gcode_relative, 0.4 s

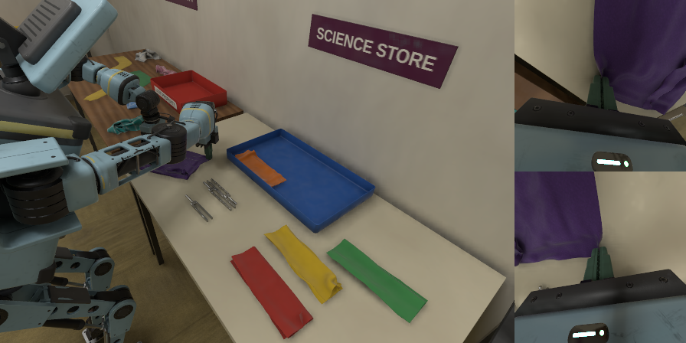R 623 30 13, 0 -1 -100, 88 48 -1, 2. L 492 240 13, -2 -1 -100, -88 -48 2, 2. Base. Camera 105 -842 714, 53 58 -62, 75 -66 2

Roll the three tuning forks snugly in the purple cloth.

T1 G91 G1 X-3.0 Y-1.8 Z11.0 A0.2 B-0.4 C0.0 S2.9
T2 G91 G1 X0.4 Y-0.8 Z10.0 A0.0 B-0.1 C-0.3 S2.9
